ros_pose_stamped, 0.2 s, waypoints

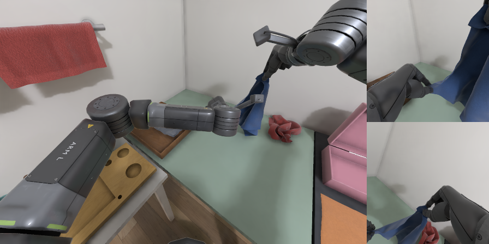R 633 -169 1097, 43 4 -90, 89 -17 41, 0, tips 15 40 125, 17 54 126, 7 45 62, -10 43 56, -22 42 51. L 628 -60 935, 54 -33 -78, -80 -51 -33, 0, tips 15 -40 126, 16 -54 126, 7 -45 63, -10 -43 56, -22 -42 51. Base. Head 12 32. Camera 171 17 1263, 73 17 -66, 20 -98 -4
right_pose: {position: {x: 0.6330, y: -0.1690, z: 1.0969}, orientation: {x: 0.743, y: 0.632, z: 0.180, w: 0.125}}
right_gripper: {position: 0.0000}
right_thumb: {thumb_x: 0.0145, thumb_y: 0.0400, thumb_z: 0.1249}
right_index: {index_x: 0.0167, index_y: 0.0541, index_z: 0.1263}
right_middle: {middle_x: 0.0065, middle_y: 0.0447, middle_z: 0.0625}
right_ring: {ring_x: -0.0101, ring_y: 0.0432, ring_z: 0.0557}
right_little: {little_x: -0.0218, little_y: 0.0416, little_z: 0.0508}
left_pose: {position: {x: 0.6277, y: -0.0600, z: 0.9350}, orientation: {x: 0.801, y: -0.496, z: 0.335, w: 0.001}}
left_gripper: {position: 0.0000}
left_thumb: {thumb_x: 0.0146, thumb_y: -0.0404, thumb_z: 0.1258}
left_index: {index_x: 0.0163, index_y: -0.0540, index_z: 0.1263}
left_middle: {middle_x: 0.0065, middle_y: -0.0448, middle_z: 0.0628}
left_ring: {ring_x: -0.0100, ring_y: -0.0428, ring_z: 0.0560}
left_little: {little_x: -0.0219, little_y: -0.0417, little_z: 0.0508}
base: {forward: 0.0000, left: 0.0000, turn_left: 0.000}
head: {pan: 0.202, tilt: 0.550}

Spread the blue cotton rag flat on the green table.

right_pose: {position: {x: 0.6385, y: -0.1752, z: 1.0965}, orientation: {x: 0.698, y: 0.680, z: 0.183, w: 0.130}}
right_thumb: {thumb_x: 0.0164, thumb_y: 0.0532, thumb_z: 0.1204}
right_index: {index_x: 0.0188, index_y: 0.0401, index_z: 0.1211}
right_middle: {middle_x: 0.0065, middle_y: 0.0447, middle_z: 0.0624}
right_ring: {ring_x: -0.0101, ring_y: 0.0429, ring_z: 0.0557}
right_little: {little_x: -0.0212, little_y: 0.0411, little_z: 0.0512}
left_pose: {position: {x: 0.6346, y: -0.0503, z: 0.9464}, orientation: {x: 0.779, y: -0.540, z: 0.318, w: -0.007}}
left_thumb: {thumb_x: 0.0177, thumb_y: -0.0682, thumb_z: 0.1148}
left_index: {index_x: 0.0212, index_y: -0.0275, index_z: 0.1140}
left_middle: {middle_x: 0.0065, middle_y: -0.0448, middle_z: 0.0627}
left_ring: {ring_x: -0.0104, ring_y: -0.0424, ring_z: 0.0560}
left_little: {little_x: -0.0214, little_y: -0.0415, little_z: 0.0510}
base: {forward: 0.0001, left: 0.0001, turn_left: 0.000}
